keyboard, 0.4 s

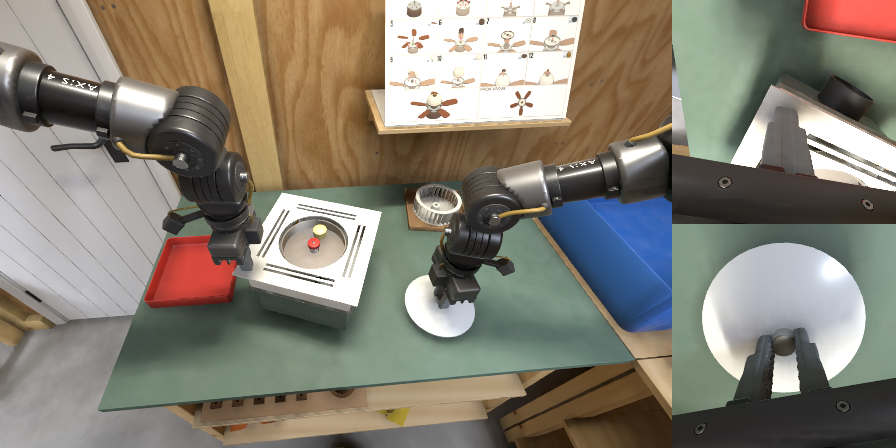R 233 600 339, 0 100 0, 12 0 -99, 20. L -171 475 342, 0 100 1, 1 -1 100, 0. Base. Head 0 47. Camera 649, 0 73 68, 100 0 0

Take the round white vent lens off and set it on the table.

R> d1 f9 x20
